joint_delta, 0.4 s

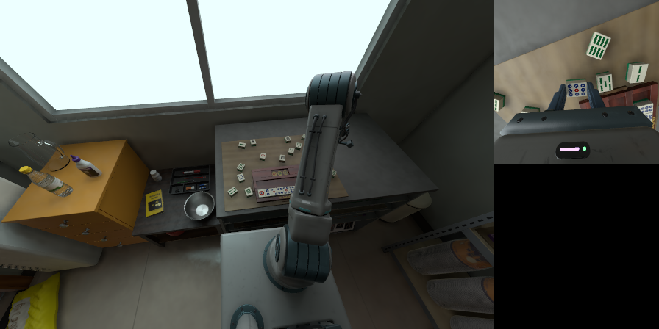R joints 15 45 -26 100 29 41 46, 497 -293 58, 0 1 -100, -98 22 0, 39. Torso joints 531. Base. Camera -2 142 735, 61 -7 -79, -11 -99 0

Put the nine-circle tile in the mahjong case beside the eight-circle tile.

R489390506665475431421490 B500500500
